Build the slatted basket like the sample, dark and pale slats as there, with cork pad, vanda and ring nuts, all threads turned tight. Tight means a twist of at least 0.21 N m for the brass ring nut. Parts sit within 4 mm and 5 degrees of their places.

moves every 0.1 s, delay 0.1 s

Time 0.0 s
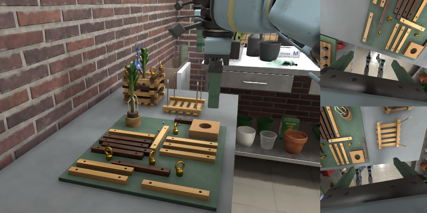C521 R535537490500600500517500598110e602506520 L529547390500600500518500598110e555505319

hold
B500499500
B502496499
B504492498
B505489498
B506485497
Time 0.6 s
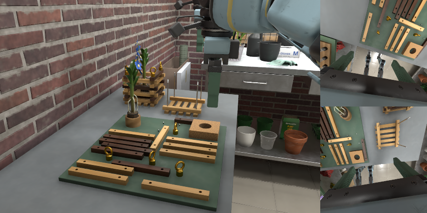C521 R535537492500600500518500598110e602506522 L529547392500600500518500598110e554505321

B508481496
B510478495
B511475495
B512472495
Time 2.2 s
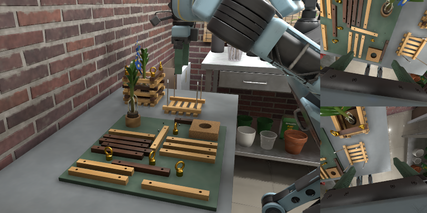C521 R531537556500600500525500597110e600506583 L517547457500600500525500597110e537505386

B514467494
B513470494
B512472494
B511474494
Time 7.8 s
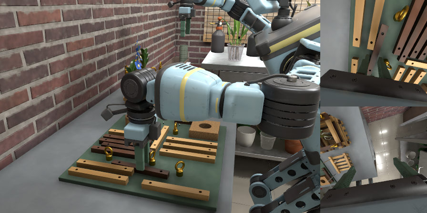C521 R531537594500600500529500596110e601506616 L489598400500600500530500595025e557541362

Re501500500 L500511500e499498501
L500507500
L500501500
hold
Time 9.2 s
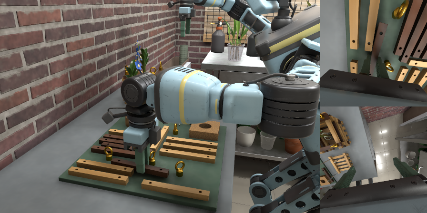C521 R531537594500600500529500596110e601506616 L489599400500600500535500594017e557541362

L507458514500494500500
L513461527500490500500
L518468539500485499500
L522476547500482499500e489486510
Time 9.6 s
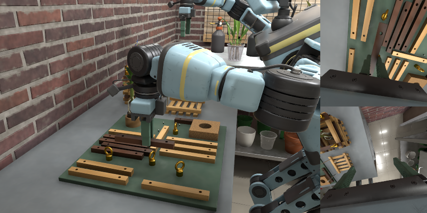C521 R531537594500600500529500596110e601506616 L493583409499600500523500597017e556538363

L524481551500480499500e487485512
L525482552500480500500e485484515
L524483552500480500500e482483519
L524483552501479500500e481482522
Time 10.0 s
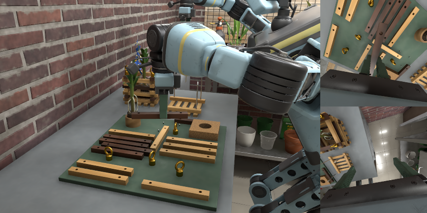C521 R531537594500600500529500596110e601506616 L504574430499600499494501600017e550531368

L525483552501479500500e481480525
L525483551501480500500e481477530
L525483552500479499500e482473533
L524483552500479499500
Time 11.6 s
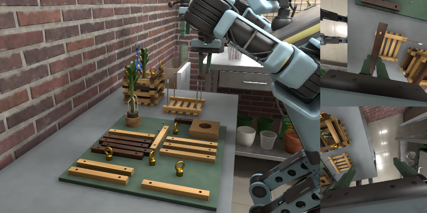C521 R531537594500600500529500596110e601506616 L546566518500600500405500530017e531504441

hold
hold
hold
hold
L495501499
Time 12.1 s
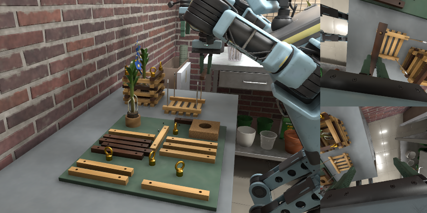C521 R531537594500600500529500596110e601506616 L546566519500600500404500528017e531504444

L490502499
L488503500
L490503500
L494505500
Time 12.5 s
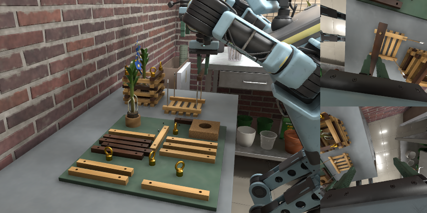C521 R531537594500600500529500596110e601506616 L543567519500600500404500528017e530506443

L498506500
L500505500
L501502499
L501501499
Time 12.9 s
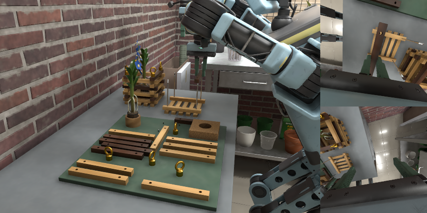C521 R531537594500600500529500596110e601506616 L541569519500600500404500528017e529507443

L501501501
L501502502
L500502502
L498502501
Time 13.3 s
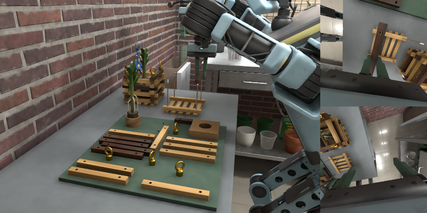C521 R531537594500600500529500596110e601506616 L542570519500600500404500528017e529507444

L498502500
L499502499
L500502499
hold
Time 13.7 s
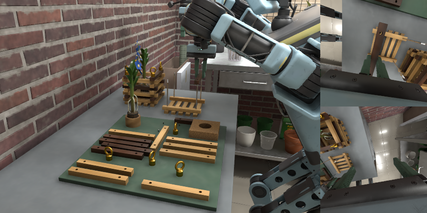C521 R531537594500600500529500596110e601506616 L541571519500600500404500528017e529508444

hold
hold
L500511500
L500523500
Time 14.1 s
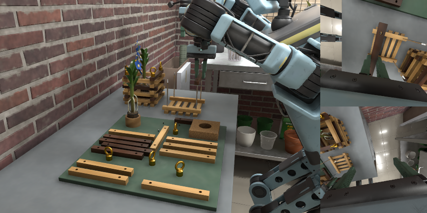C521 R531537594500600500529500596110e601506616 L541572519500600500404500528017e529508444

L500533500e495511503
L500537500501500500500
L500539500
L500538500
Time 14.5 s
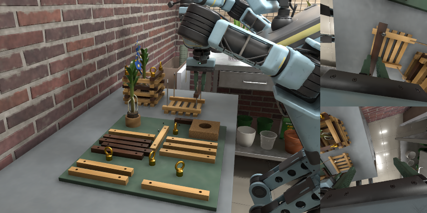C521 R531537594500600500529500596110e601506616 L542586519500600500404500528017e527513445

L500531500
L500521500
L500510500
hold
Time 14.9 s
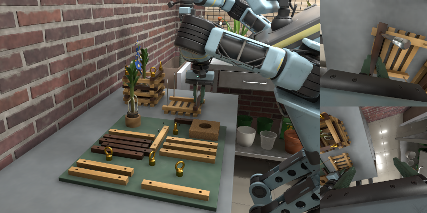C521 R531537594500600500529500596110e601506616 L541598519500600500404500528017e524520447

hold
hold
L500502500500500500512
hold
hold
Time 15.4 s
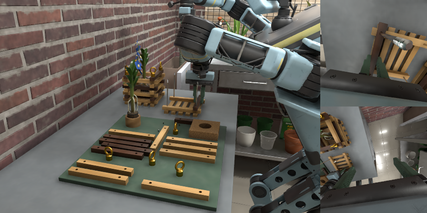C521 R531537594500600500529500596110e601506616 L542598519500600500404500528025e524520447

hold
L500494500
L500484500
L491478495500492500500
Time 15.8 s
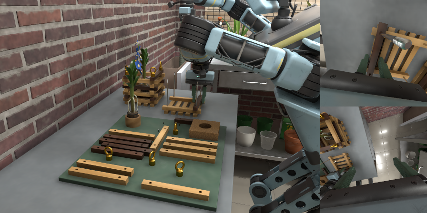C521 R531537594500600500529500596110e601506616 L542597519500600500404500528029e524520447

L477477487500479500500e503485481
L464479479500468500500e503484473
L457482474500461500500
L460486469500457500497
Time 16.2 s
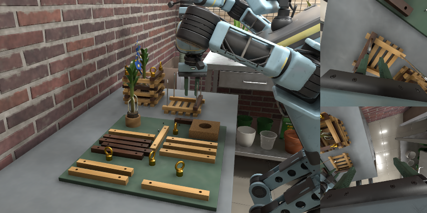C521 R531537594500600500529500596110e601506616 L530587513500600500400500493029e526514439

L471491464500456500500
L486495458500456500500e508489462
L502499451500455500500e509494455
L512503450499458500500e508503452
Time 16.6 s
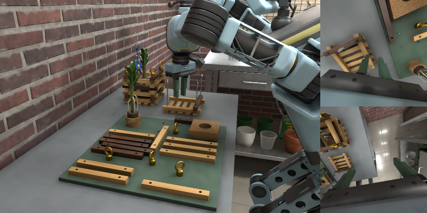C521 R531538594500600500529500596110e601506616 L520584496500600501427501432026e527510423

L516506453499461500500e508510453
L514511464500471500500e506515463
L508515480500484500500e502513480
L503514492499493500500
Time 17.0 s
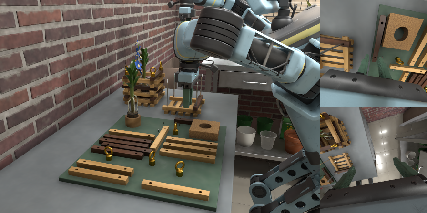C521 R531537594500600500529500596110e601506616 L526587478500600501469501405026e531514403

L501507499
hold
hold
hold
L500507499
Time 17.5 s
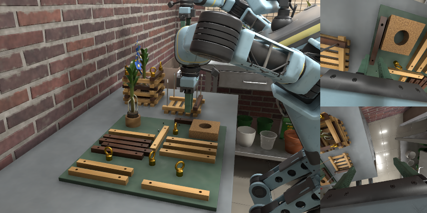C521 R531537594500600500529500596110e601506616 L526590477500600500472500404026e531516402

L500514498
L501519498
L501520499
L501518499
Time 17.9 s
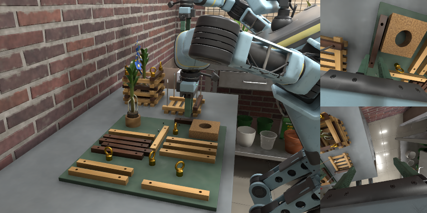C521 R531537594500600500529500596110e601506616 L526595476500600500472500404026e529518402

L500513499
L500507500
hold
L500500500
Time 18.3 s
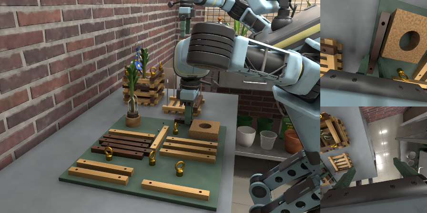C521 R531537594500600500529500596110e601506616 L527601476500600500472500404026e528521403

L500500500500500500474
hold
hold
hold
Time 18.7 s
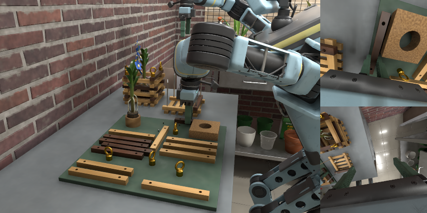C521 R531537594500600500529500596110e601506616 L527601476500600500472500404017e528521403

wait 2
L500489500500501500500
L499475502500503500500
L499460509500512500500e506481503
L498450517500523499500e505477510
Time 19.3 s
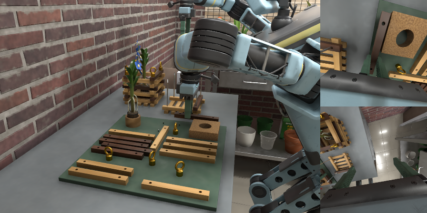C521 R531537594500600500529500596110e601506616 L526594477500600500468500405017e529519402

L497446524500532499500
L496447531500539500500
L494457540500543500500
L493468550500544500500e493492549
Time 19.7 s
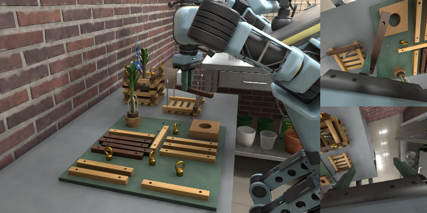C521 R531537594500600500529500596110e601506616 L525571488500600500425500434017e530511410

L491483558500544500500e492499558
L491495562500541500500e493507561
L491503561500539500500e496512561
L492505556501535501500e501512555
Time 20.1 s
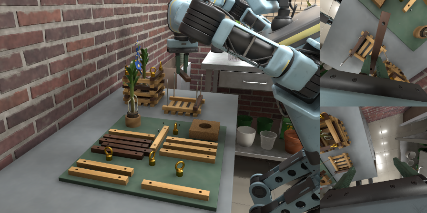C521 R531537594500600500529500596110e601506616 L521564514501600499400501492017e527510434

L494504543501527501500
L495502528501518501500
L497501514501509500500
L498501504
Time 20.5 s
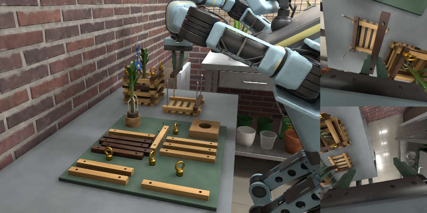C521 R531537594500600500529500596110e601506616 L519566531500600500404500528017e528515453

hold
hold
hold
L496502501
L491505503
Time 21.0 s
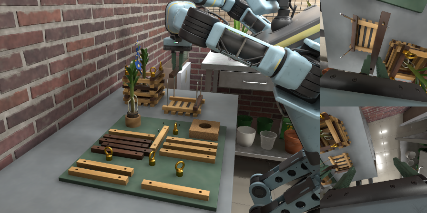C521 R531537594500600500529500596110e601506616 L519566531500600500404500528017e528515454

L490506504500501500500
L491505503
L494506501
L498507500
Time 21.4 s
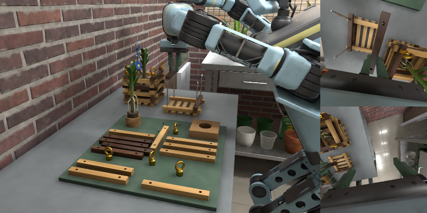C521 R531537594500600500529500596110e601506616 L515568532500600500404500529017e528517456

L500505499
hold
L500501500
L501501501
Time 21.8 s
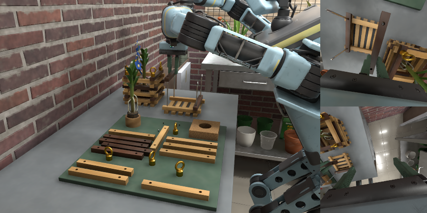C521 R531537594500600500529500596110e601506616 L514570532500600500404500529017e527518456

L501501501
L500502502
L499502501
L498502500
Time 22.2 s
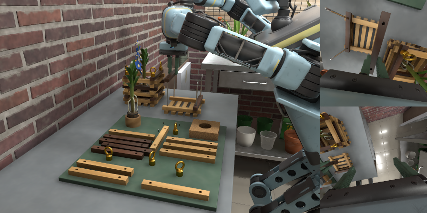C521 R531537594500600500529500596110e601506616 L514571533500600500404500529017e527518456

L499502499
L501502499
L501501499
hold
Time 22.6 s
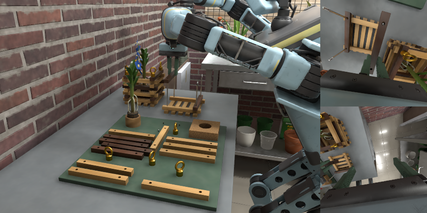C521 R531537594500600500529500596110e601506616 L514572532500600500404500529017e527519456

hold
hold
L500511500
L500523500
L500533500
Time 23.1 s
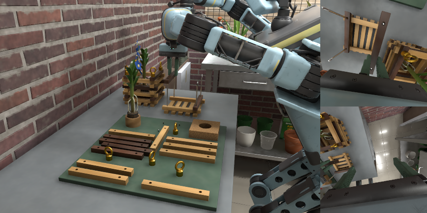C521 R531537594500600500529500596110e601506616 L514573532500600500404500529017e527520456

L499537500
L500539500
L500537500
L500530500e498511503
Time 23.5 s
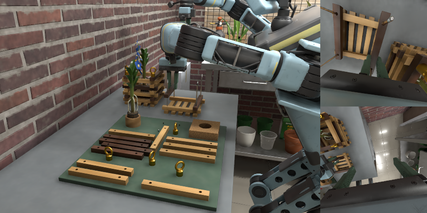C521 R531537594500600500529500596110e601506616 L514589532500600500404500529017e524528456

L500521500
L500510501
hold
hold
